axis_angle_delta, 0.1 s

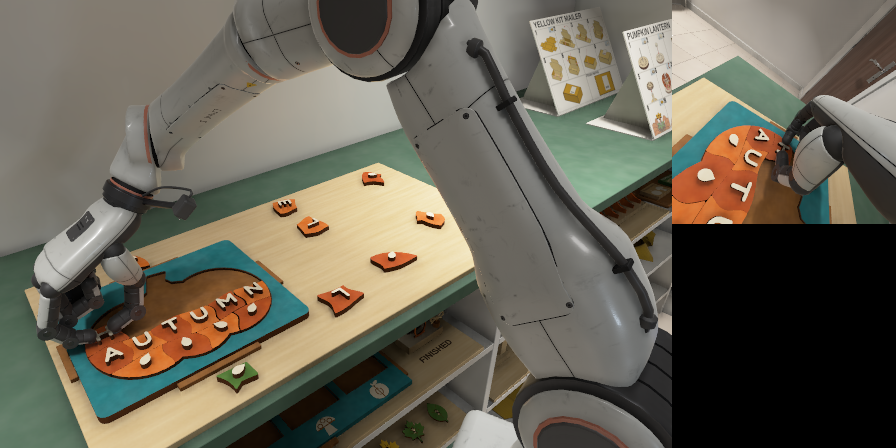R 668 40 829, -1 3 -100, 41 91 2, 5, tips 25 48 155, 26 84 156, 9 64 89, -14 61 80, -31 59 72. Base. Camera 110 336 1313, 43 -75 -50, -87 -49 -3

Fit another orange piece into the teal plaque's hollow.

position: 0.0 0.0 0.0; gripper: 0.1; thumb: 0.0 0.1 -0.1; index: 0.0 -0.2 -0.1; middle: 0.0 0.0 0.0; ring: 0.0 -0.1 0.0; little: 0.1 0.0 0.0
base: 0.0 0.0 0.0
